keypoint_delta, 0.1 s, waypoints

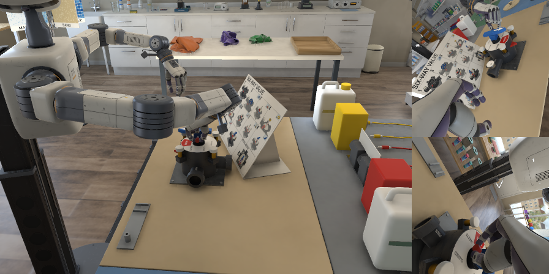R -44 572 1054, 1 90 44, -100 1 0, 4, tips 17 34 124, 16 60 126, 7 45 63, -10 43 57, -22 41 51. L -150 528 1426, 0 100 0, -72 0 70, 35, tips 15 -22 124, 23 -71 125, 7 -72 125, -10 -40 66, -21 -40 59. Base. Camera 1552, -1 47 88, 100 2 0

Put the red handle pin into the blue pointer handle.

R500500509496500499505500499t499507498i501492498m500500500r500500500l501500501 L499500501t500500500i500499501r500500500l500500500 B500500500
